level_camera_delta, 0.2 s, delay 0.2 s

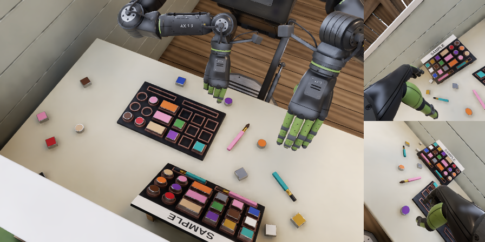R 121 900 657, -1 100 -1, -13 -1 -99, 24, tips 15 20 124, 15 74 125, 7 44 74, -10 40 65, -22 39 59. L 249 672 411, 0 100 0, 45 0 89, 96, tips 15 12 123, 21 -106 124, 4 -106 125, -13 -107 122, -28 -104 102. Base. Camera 965, 0 85 52, 100 0 0

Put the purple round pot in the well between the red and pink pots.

R535520505501493499501t500500500i500500500m500500500r500500501l500500500 L500500500 B500500500
